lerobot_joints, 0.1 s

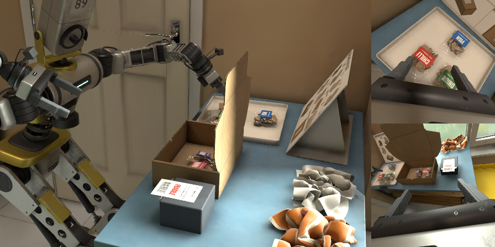R joints 103 114 -41 142 -59 70 24, 274 -290 276, 81 31 -50, 32 -94 -8, 110. L joints 83 65 -69 115 -127 98 77, 498 360 104, 52 37 -77, 58 -82 0, 90. Torso joints 229. Base. Camera 930 -1189 717, -32 85 -42, 93 36 1
{"right_j1.pos": 102.8, "right_j2.pos": 114.2, "right_j3.pos": -41.1, "right_j4.pos": 141.9, "right_j5.pos": -58.8, "right_j6.pos": 70.4, "right_j7.pos": 24.4, "right_grip.pos": 100, "left_j1.pos": 82.9, "left_j2.pos": 64.6, "left_j3.pos": -69.1, "left_j4.pos": 114.5, "left_j5.pos": -126.7, "left_j6.pos": 98.1, "left_j7.pos": 77.0, "left_grip.pos": 82, "t1.pos": 229.0, "forward.pos": 0.0, "left.pos": 0.0, "turn_left.pos": 0.0}

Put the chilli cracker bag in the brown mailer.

{"right_j1.pos": 102.8, "right_j2.pos": 114.3, "right_j3.pos": -41.2, "right_j4.pos": 141.9, "right_j5.pos": -58.8, "right_j6.pos": 70.4, "right_j7.pos": 24.3, "right_grip.pos": 100, "left_j1.pos": 81.9, "left_j2.pos": 67.7, "left_j3.pos": -68.7, "left_j4.pos": 113.6, "left_j5.pos": -127.2, "left_j6.pos": 96.4, "left_j7.pos": 75.9, "left_grip.pos": 82, "t1.pos": 229.0, "forward.pos": -0.1, "left.pos": 0.0, "turn_left.pos": 0.0}
